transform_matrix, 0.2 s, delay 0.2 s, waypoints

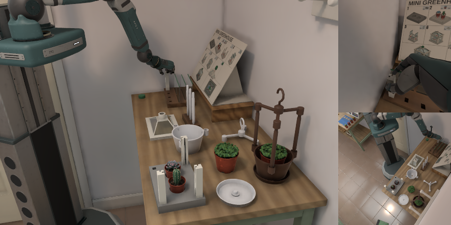R 276 656 128, -30 57 -76, 88 47 0, 19, tips 15 23 124, 15 70 125, 7 44 74. Base. Camera 940 -798 652, -37 82 -43, 92 39 -5
matrix: -0.365 0.880 -0.303 0.276 0.671 0.474 0.570 0.656 0.646 0.005 -0.763 0.128; gripper: 0.019; thumb: 0.015 0.023 0.124; index: 0.015 0.070 0.125; middle: 0.007 0.044 0.074
base: 0.000 0.000 0.000

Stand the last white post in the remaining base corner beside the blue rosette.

matrix: -0.365 0.881 -0.301 0.275 0.672 0.473 0.570 0.655 0.644 0.005 -0.765 0.128; gripper: 0.011; thumb: 0.015 0.028 0.124; index: 0.015 0.064 0.125
